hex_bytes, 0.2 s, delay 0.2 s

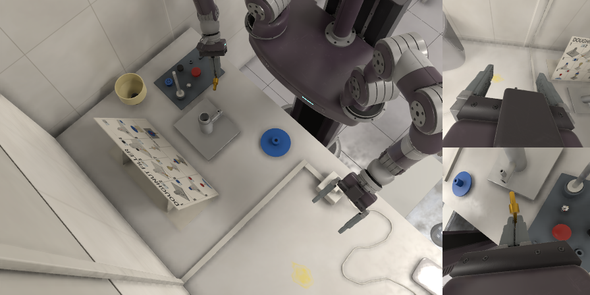R -82 1413 787, 9 78 -62, -97 20 11, 7. L 247 1155 200, -68 52 -52, -61 0 80, 94. Base. Camera 1506, -4 95 32, 100 4 0

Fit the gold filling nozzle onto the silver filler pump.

85E72083A75C8609A1FF2800800800800800800000800800800
